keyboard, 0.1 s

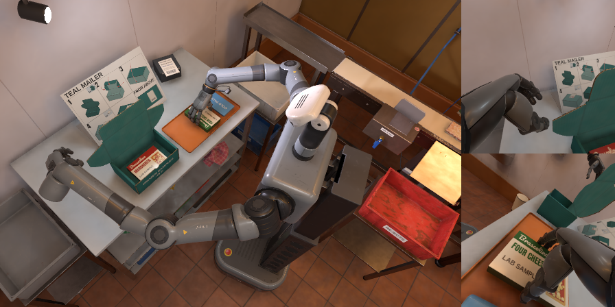R -28 1263 932, 2 100 -6, -65 -4 -76, 96, tips 16 -13 122, 28 99 125, 6 100 125, -17 100 121. L -482 1031 535, 21 84 51, 80 15 -58, 40, tips 17 -19 124, 26 -75 125, 6 -75 125, -15 -76 121. Base. Camera 2156, 8 87 49, 100 -9 0

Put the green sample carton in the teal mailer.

R> r6 x15 L> x1
